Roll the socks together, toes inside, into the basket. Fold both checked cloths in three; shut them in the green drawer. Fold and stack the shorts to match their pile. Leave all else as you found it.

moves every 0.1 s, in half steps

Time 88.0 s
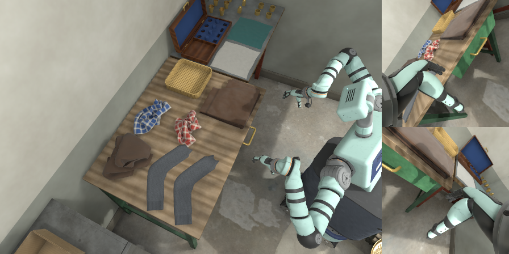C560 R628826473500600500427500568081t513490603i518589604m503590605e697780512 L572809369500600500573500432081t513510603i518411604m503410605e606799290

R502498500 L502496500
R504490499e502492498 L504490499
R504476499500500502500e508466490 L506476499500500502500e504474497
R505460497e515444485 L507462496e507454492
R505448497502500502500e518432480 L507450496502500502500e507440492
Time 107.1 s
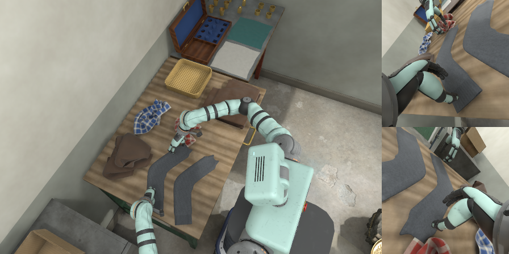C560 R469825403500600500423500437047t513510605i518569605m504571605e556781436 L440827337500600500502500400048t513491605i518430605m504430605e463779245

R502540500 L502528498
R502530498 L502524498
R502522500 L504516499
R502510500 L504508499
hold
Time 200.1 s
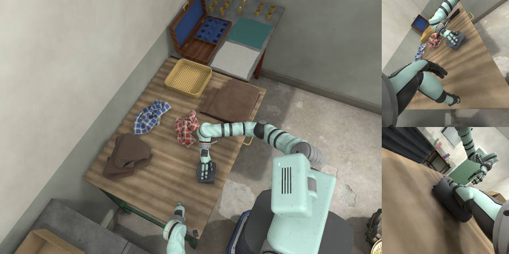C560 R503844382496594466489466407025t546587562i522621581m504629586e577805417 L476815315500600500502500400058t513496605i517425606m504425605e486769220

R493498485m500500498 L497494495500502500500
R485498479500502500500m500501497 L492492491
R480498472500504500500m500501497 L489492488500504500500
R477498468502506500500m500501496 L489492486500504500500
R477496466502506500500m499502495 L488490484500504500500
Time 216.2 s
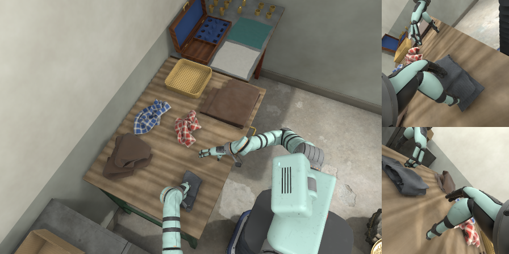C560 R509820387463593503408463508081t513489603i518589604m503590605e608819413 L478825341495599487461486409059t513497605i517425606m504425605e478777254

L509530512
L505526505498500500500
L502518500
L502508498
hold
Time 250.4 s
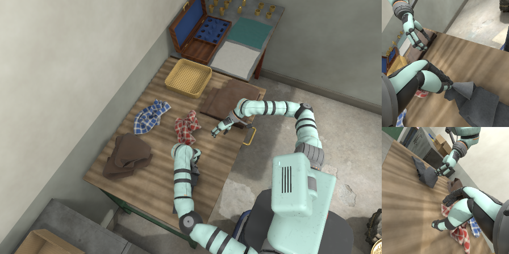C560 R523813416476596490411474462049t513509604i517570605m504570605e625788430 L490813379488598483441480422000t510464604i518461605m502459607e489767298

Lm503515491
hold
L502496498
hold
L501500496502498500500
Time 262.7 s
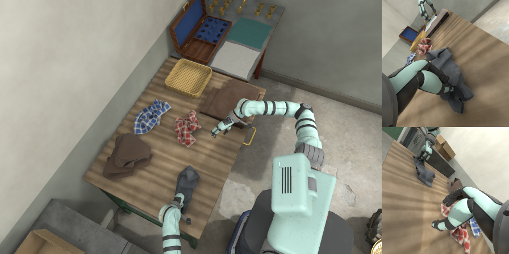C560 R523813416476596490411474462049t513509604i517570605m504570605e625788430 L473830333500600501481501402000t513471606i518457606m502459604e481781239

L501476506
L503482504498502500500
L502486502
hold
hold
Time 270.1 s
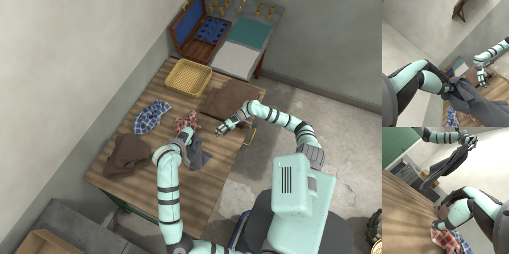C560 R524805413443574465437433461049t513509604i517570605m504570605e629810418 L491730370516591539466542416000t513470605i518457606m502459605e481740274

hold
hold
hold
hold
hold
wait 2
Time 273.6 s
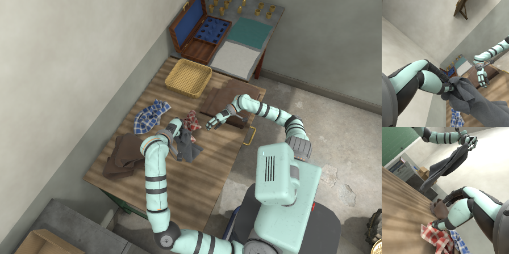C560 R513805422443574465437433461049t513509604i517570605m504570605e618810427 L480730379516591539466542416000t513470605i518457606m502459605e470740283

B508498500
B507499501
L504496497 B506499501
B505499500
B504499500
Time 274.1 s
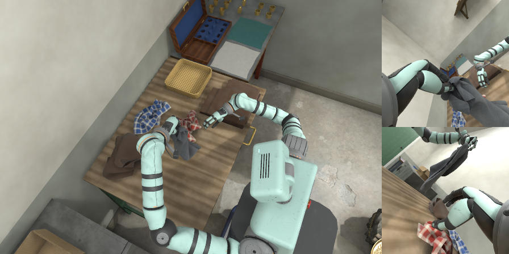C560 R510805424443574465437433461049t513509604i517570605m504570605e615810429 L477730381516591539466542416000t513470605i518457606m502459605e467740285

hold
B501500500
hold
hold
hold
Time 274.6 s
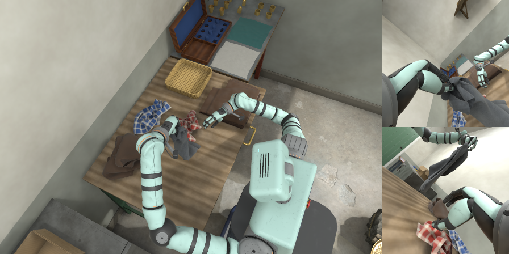C560 R510805424443574465437433461049t513509604i517570605m504570605e614810430 L476730381516591539466542416000t513470605i518457606m502459605e467740286

hold
hold
R504496497 L506498499500494500500
R506496499502498500500 L511498502500488500500
R510496498502496500500 L515498503502484500500
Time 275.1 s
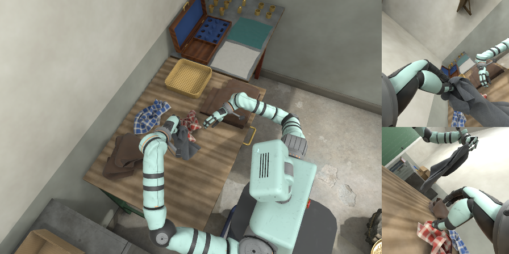C560 R510806425443574465437433460049t513509604i517570605m504570605e615809430 L477730382514591539470542414000t513470605i518457606m502459605e467740285

R512496499502496498500 L518498506502478500500
R514498499502494498500 L520498508500474500500
R515498501502494498500 L521500510500472500500
R515498501502494498500 L522500510500472500500
R514496499502494498500 L522498510500472500500
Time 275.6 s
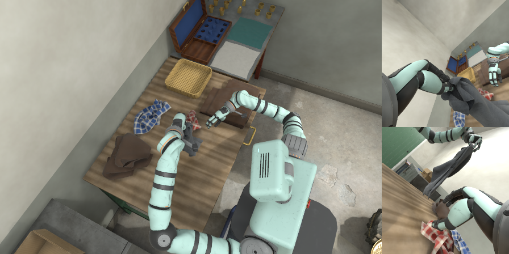C560 R514806425447576463438435456049t513509604i518570605m504570605e616808430 L482731386503591542495542409000t513470605i518457606m502459605e468734282

R514496499502494498500 L521498510500472502500
R514498499 L522500510500472502500
R514498499502496500500 L522500510500472500500
R514496499502494498500 L522500510500472500500
R515496501502494498500 L522500510502472500500
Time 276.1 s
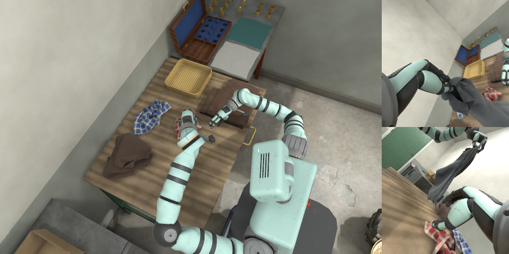C560 R518806426450577462439437452049t513509604i517570605m504570605e618806431 L488732390491591541519542411000t512470605i518457606m501458605e473724283

R515498501502494498500 L521498510502472500500
R514498499502494498500 L521498510500472500500
R512496499502494498500 L523498512500472500500
R515496501502494498500 L523498512500472500500
R515498501502494500500 L521500510500472502500
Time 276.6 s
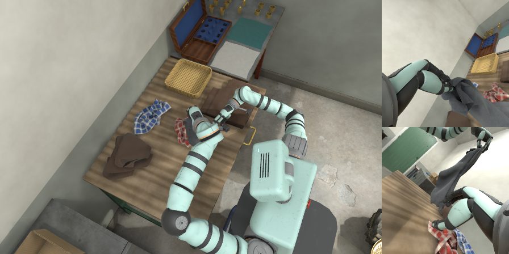C560 R522806427453579460441439448049t513509604i517570605m504570605e619804432 L493732394481591538542542420000t511470605i518457606m501458605e480715290

R514498499502494500500 L521500510500472502500
R514496499502494498500 L522498510500472500500
R512496499502494498500 L523498512500472500500
R514498499502494498500 L523498512500472500500
R514498499502496498500 L521500510500472500500
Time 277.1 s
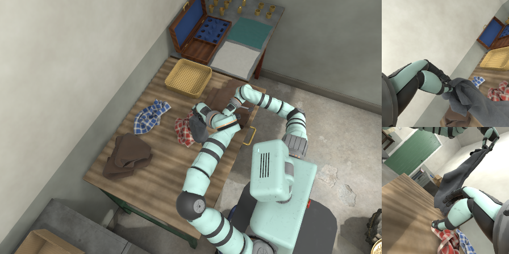C560 R525806427457580458443440444049t513509604i517570605m504570605e620802433 L498733398472591531562542434000t511470605i518458606m501458605e492707299

R514498499502496498500 L521500510500472500500
R514496499502494498500 L521498512500472502500
R515496501502494498500 L523498512500472502500
R512496499502494500500 L521500510500474500500
R512498499502496500500 L518500508500476500500
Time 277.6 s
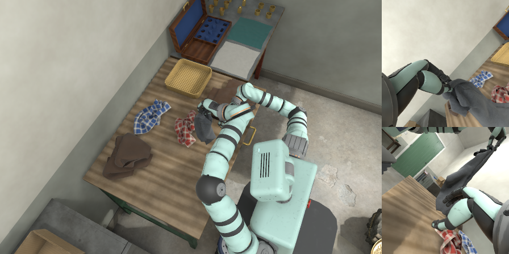C560 R529807428460581458445442440049t513509604i517570605m504570605e622800433 L503734402465591522577542452000t510470605i518458605m501458605e507703310

R510498498502496498500 L513498505502480500500
R506496499 L511498504502486502500t507463480
R504496497
L504498497500498500500
hold
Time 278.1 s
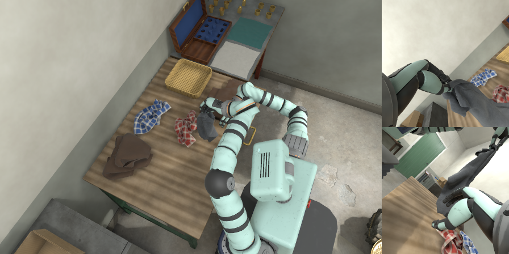C560 R530807428462582457445443439049t513509604i517570605m504570605e622799434 L505734403462591519581542459000t510470605i518458605m501458605e513702314

hold
hold
hold
hold
hold
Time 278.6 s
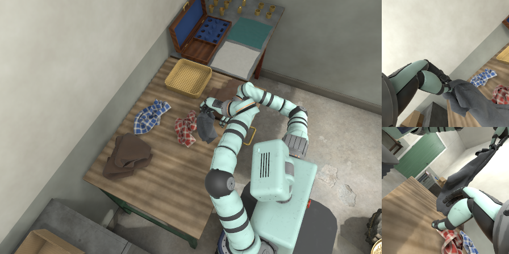C560 R530807428462582457445443439049t513509604i517570605m504570605e622799433 L505734403462591519581542459000t510470605i518458605m501458605e513702314

L499496496
hold
hold
hold
hold
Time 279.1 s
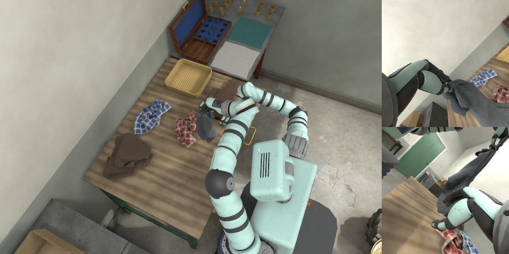C560 R530807428462582457445443439049t513509604i517570605m504570605e622799433 L505734403462591519581542459000t510470605i518458605m501458605e513702314

hold
hold
hold
hold
hold
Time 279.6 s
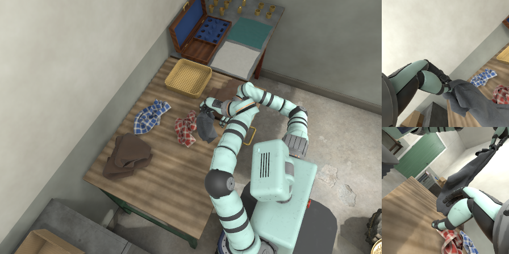C560 R530807428462582457445443439049t513509604i517570605m504570605e622799433 L505734403462591519581542459000t510470605i518458605m501458605e513702314

hold
hold
L517498503498502498500
L535498509497506495500
L547500510494510493500
L551504508494512489500
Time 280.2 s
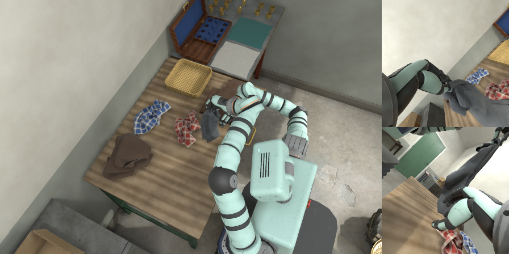C560 R530807428462582457445443439049t513509604i517570605m504570605e622799433 L513735405467593518580537453000t510470605i518458605m501458605e516703316

L548508504493514487500
L539510500493516487500
L523514495494514489500
L508518490496510491500
L495524475
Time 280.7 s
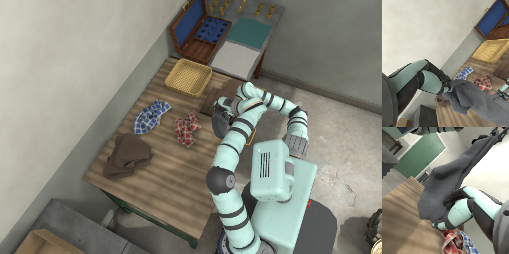C560 R530807428462582457445443439049t513509604i517570605m504570605e622799433 L520740405479596516577527442000t510470605i518458605m501458605e514705317

L483530459500502498500
L475534450
L474536446
L475536450498502500500
L476534454
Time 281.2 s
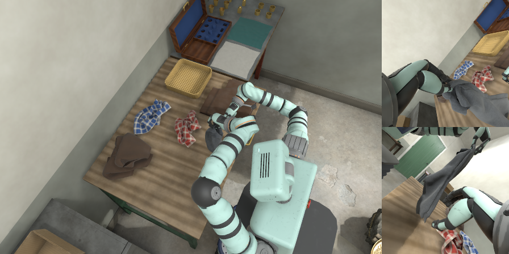C560 R530807428462582457445443439049t513509604i517570605m504570605e622799433 L513750392479596517576527441000t510470605i518458605m501458605e503703308

L475532458498502498500
L473532459498504500500
L473532459500504500500
L473532459500504500500
L473534459498504500500
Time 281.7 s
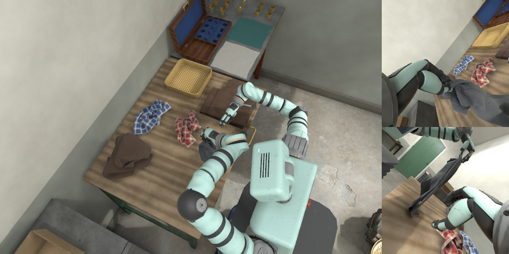C560 R530807428462582457445443439049t513509604i517570605m504570605e622799433 L506760381480596517574527438000t510470605i518458605m501458605e493706299

L473534459498504498500
L473534459500508498500
L475536458500512500500
L474538456500516500500
L474538456498516500500
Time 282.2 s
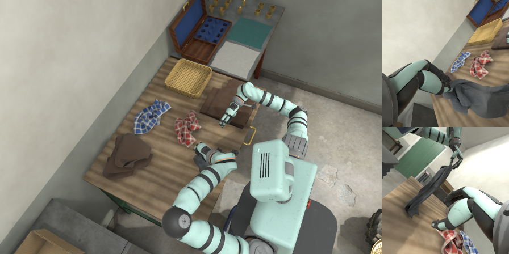C560 R530807428462582457445443439049t513509604i517570605m504570605e622799433 L498771370482597519567526430000t510470605i518458605m501458605e481713288

L474538456498516500500
L475538458500518500500
L475538458500518500500
L475536460500518500500
L478534462498518498500
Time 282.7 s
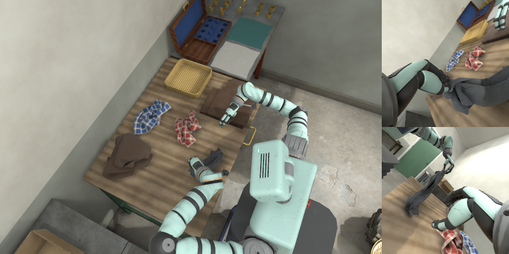C560 R530807428462582457445443439049t513509604i517570605m504570605e622799433 L491783359486597522554526420000t511470605i518458605m501458605e470726272

L478532466498518498500
L479530470498518498500
L479530470496520499500
L480528472496522499500
L480526474496520499500
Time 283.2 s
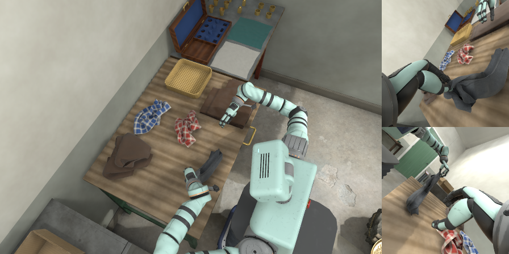C560 R530807428462582457445443439049t513509604i517570605m504570605e622799433 L485792351491597520537522410000t511470605i518458605m501458605e467736257

L481526475496520499500
L482526475495520497500
L483524477495520497500
L483524477494522499500
L483524477494522499500e506498480
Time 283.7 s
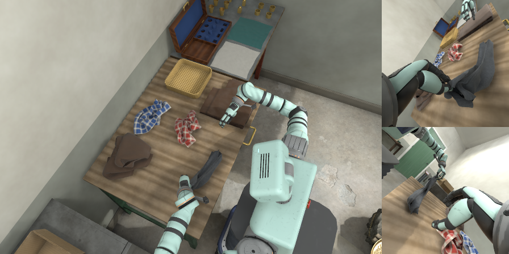C560 R530807428462582457445443439049t513509604i517570605m504570605e622799433 L480800345496599517519517403000t511470605i518458605m501458605e468740247

L483522477496520499500e506494482
Re496498501 L483520477496520499500e505494487
L483520477494522499500e506494491
L483520479494522499500
L483518479494520499500
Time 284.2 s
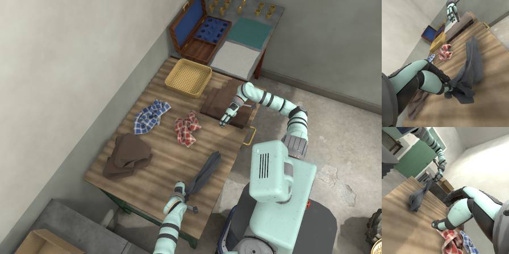C560 R530807428462582457445443439049t513509604i517570605m504570605e622799434 L475806340500599512499512401000t511470605i518458605m501459605e470739243

L485516479492520502500
L487518478493520504500
L487516478494522501500
L487516478494522501500
L488516480494522501500
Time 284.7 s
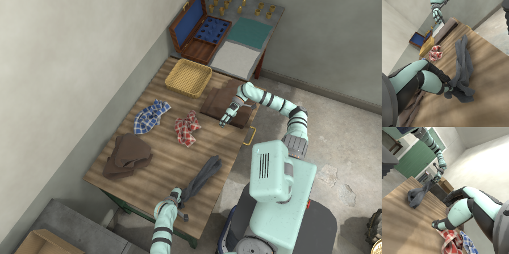C560 R530807428462582457445443439049t513509604i517570605m504570605e622799434 L471811334501600506480506402000t511469605i518458605m501459605e470743241

L488514480492520502500
L488512480492520502500
L490510484494518501500
L493508487496514501500
L494504489498510502500
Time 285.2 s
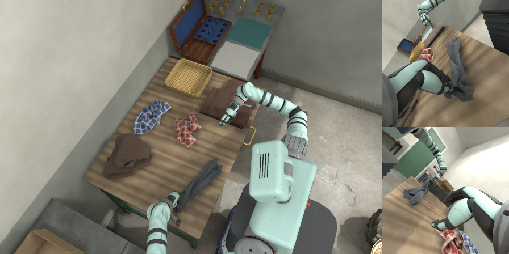C560 R530807428462582457445443439049t513509604i517570605m504570605e622799434 L468815330500600501464501407000t512469605i518458606m502459605e469747240

hold
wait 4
L502498500
hold
hold
L505488503500496500500
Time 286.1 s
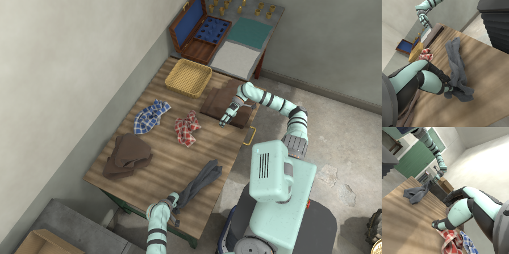C560 R530807428462582457445443439049t513509604i517570605m504570605e622799434 L468815329500600501463500407000t512469605i518458606m502459605e469748240

L508476511502490500500
L513466516504484499500
L516458519506480499500e505468505
L519452523506478499500
L522448526508476498500
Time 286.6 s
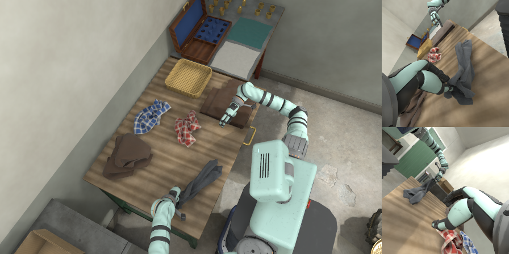C560 R530806428462582457445443439049t513509604i517570605m504570605e622799433 L471806335500600504478504402000t511469605i518458605m502459605e470740241

L522448528508476498500
L523446530508476500500
L525448530508474500500
L525448530508474498500
L525448530506476499500
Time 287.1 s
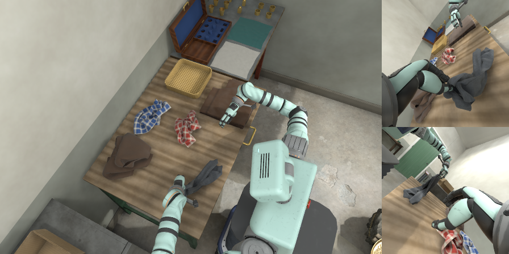C560 R530807428462582457445443439049t513509604i517570605m504570605e622799433 L477792344499599511502511401000t511469605i518458605m501459605e472729245

L525448532506474499500
L525448532508474500500e513460532
L525448533506474501500
L525446533504474501500
L527446533505474503500
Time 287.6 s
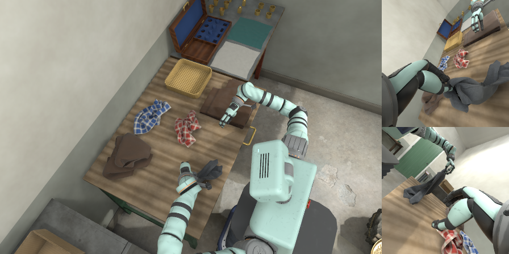C560 R530807428462582457445443439049t513509604i517570605m504570605e622799434 L484778354495599515526516405000t511469605i518458605m501459605e476718255

L528448535507474503500
L528448537506474501500
L528448537504474501500
L528448537505474503500
L528448537505474503500
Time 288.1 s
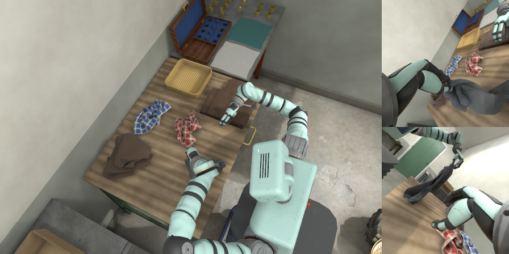C560 R530807428462582457445443439049t513509604i517570605m504570605e622799434 L491764365489598518549521415000t511469605i518458605m501459605e484705269

L529450539505476503500
L531450540507476503500
L531450540507474503500
L531452542505476503500e547476560
L532454544505478503500e532494563
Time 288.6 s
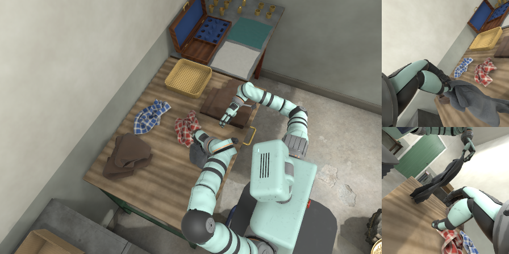C560 R530807428462582457445443439049t513509604i517570605m504570605e622799433 L499751377482597518567525430000t510469605i518458605m501459605e498695284

L532456546505480503500e526506566
L533458548503482504500e529510568
R500496498 L533458552503482504500e537508568
L535460552503482504500e541510569
L535464550503484504500e548512563
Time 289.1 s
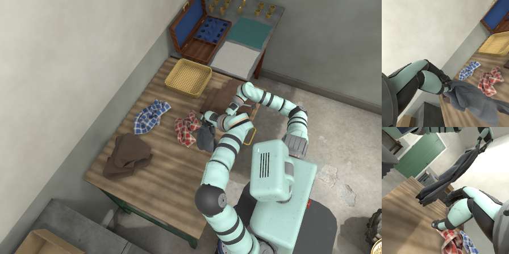C560 R530807428462582457445443439049t513509604i517570605m504570605e622799434 L507740392477596516578528444000t510469605i518458605m501459605e507697302

L532466546505486503500e547516560
L526472537505488503500e533520550
L518480525503492504500e526516537
L508490511
hold
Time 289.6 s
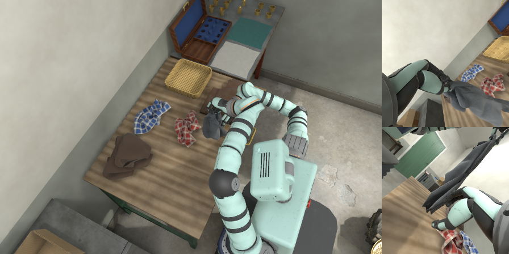C560 R530807428462582457445443439049t513509604i517570605m504570605e622799434 L513734402473595515583530452000t510469605i518459605m501459605e517700313

hold
hold
hold
hold
hold
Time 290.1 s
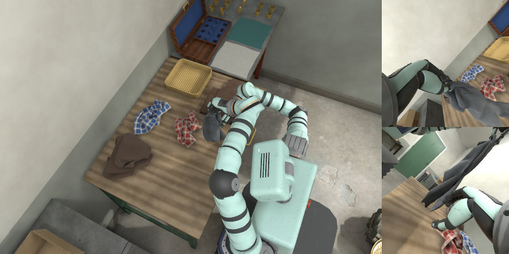C560 R530807428462582457445443439049t513509604i517570605m504570605e622799434 L513734402473595515582531452000t510469605i518459605m501459605e516700313

hold
hold
hold
hold
hold
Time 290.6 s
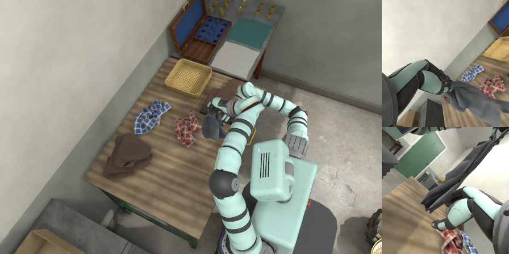C560 R530807428462582457445443439049t513509604i517570605m504570605e622799434 L513734402473595516582531452000t510469605i518459605m501459605e516700313

hold
hold
hold
hold
hold
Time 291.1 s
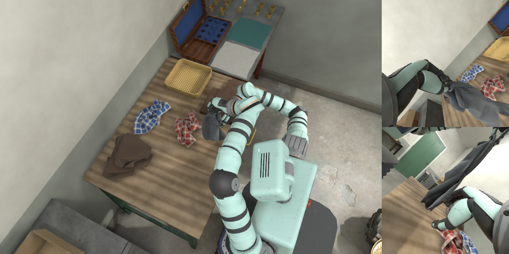C560 R530807428462582457445443439049t513509604i518570605m504570605e622799434 L513734402473595516582531452000t510469605i518459605m501459605e516700313

L500496498500504500500
L500496498500510500500
L497496496500516500500
L495498495500520500500
L495498495500522500500
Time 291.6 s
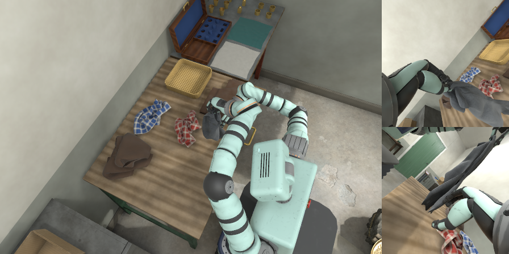C560 R530807428462582457445443439049t513509604i517570605m504570605e622799434 L512734402475595518576531443000t510469605i518458605m501459605e511701311

L495498497500524498500
L495496497500526498500
L495498497498526500500
L495498497498526500500
L495498497500526498500
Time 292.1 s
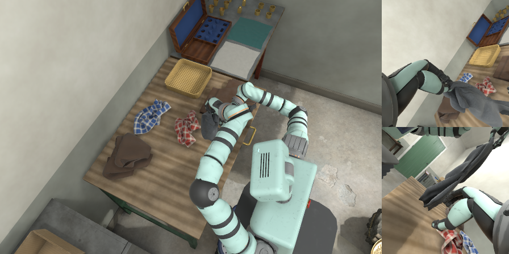C560 R530807428462582457445443439049t513509604i517570605m504570605e622799434 L511734402480595522560530426000t510469605i518459605m501459605e501705307

L493498497500526498500
L493496497500524500500
L495496497500524500500
L495498497500526498500
L495498497500526498500
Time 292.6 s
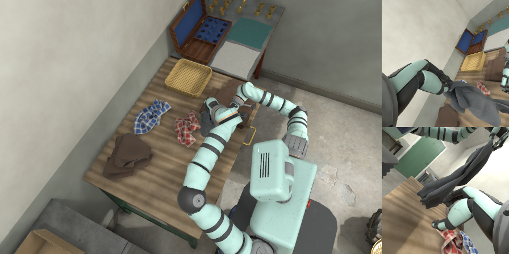C560 R530807428462582457445443439049t513509604i517570605m504570605e622799434 L509734402487596526541529413000t510469605i518459605m501459605e491711304

L495498497500526500500
L493498497500526500500
L493498497498526498500
L495498497498526498500
L495496497500526500500
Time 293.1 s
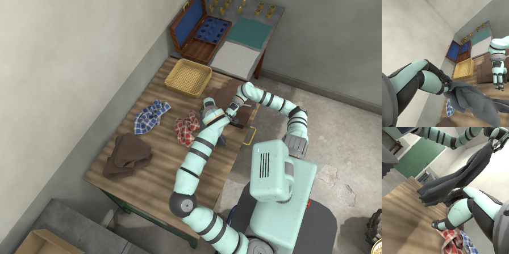C560 R530807428462582457445443439049t513509604i517570605m504570605e622799434 L508735403494596527518527406000t510469605i518459605m501459605e484718303

L495496497500524500500
L496498499500524500500
L494498499500526500500
L493498497500526498500
L495498497500526498500
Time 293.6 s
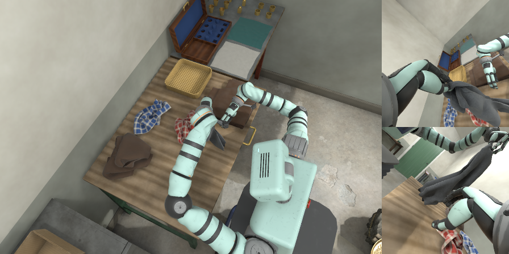C560 R530807428462582457445443439049t513509604i517570605m504570605e622799434 L506735403501596527495527404000t510469605i518459605m502459605e480726304

L495498497500526500500
L495498497498524500500
L498498498498520500500
L498498498500516500500
L497496496500512500500
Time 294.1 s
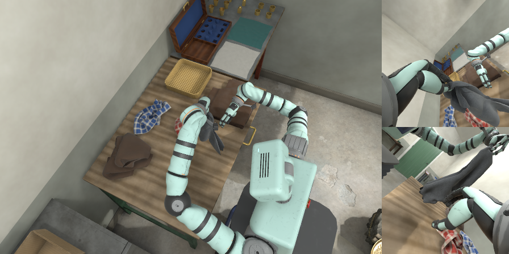C560 R530807428462582457445443439049t513509604i517570605m504570605e622799434 L505735403506597525475526407000t510469605i518459605m502459605e479731307

hold
L501498496500502500500
hold
hold
hold
hold
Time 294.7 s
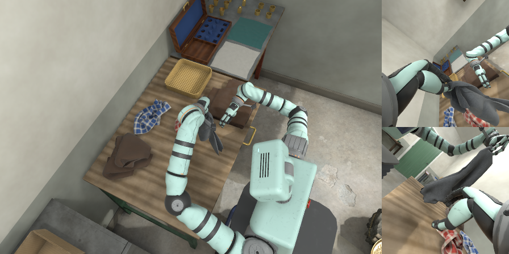C560 R530807428462582457445443439049t513509604i517570605m504570605e622799434 L505735403507597525472526408000t510469605i518459605m502459605e480732308

hold
hold
hold
L501496496
hold
L501496496
hold
L501496496
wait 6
L502498498
